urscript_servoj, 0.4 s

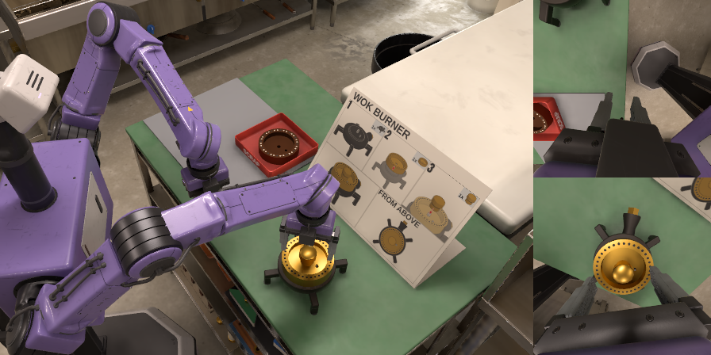R joints 138 -4 24 68 11 -85 162, 583 -80 130, 0 0 -100, 93 -38 0, 94. L joints 153 22 52 117 -15 -80 13, 375 61 145, 0 0 -100, -95 -31 0, 34. Torso joints 685. Base. Camera 408 -650 1056, 9 64 -76, 99 -14 0
servoj([2.4065, -0.0758, 0.4177, 1.1867, 0.1944, -1.4881, 2.8308]) # right
rq_move(1) # right
servoj([2.6765, 0.3917, 0.9026, 2.0381, -0.2597, -1.3899, 0.2259]) # left
rq_move(162) # left
set_torso([0.685])
set_base([0.000, 0.000, 0.0000])

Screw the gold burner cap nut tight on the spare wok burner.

servoj([2.5530, 0.0080, 0.4760, 1.3170, 0.1856, -1.5544, 2.6653]) # right
servoj([2.6743, 0.3920, 0.9014, 2.0360, -0.2605, -1.3902, 0.2241]) # left
set_base([0.000, 0.000, 0.0003])
